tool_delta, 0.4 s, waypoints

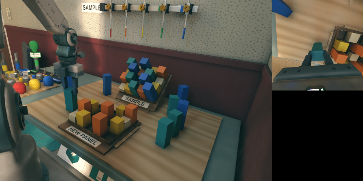R -267 295 669, 0 100 0, 96 0 -27, 37. Base. Camera 408, 3 38 92, 100 -7 0

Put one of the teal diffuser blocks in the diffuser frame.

R491524423500500507485 B500500500
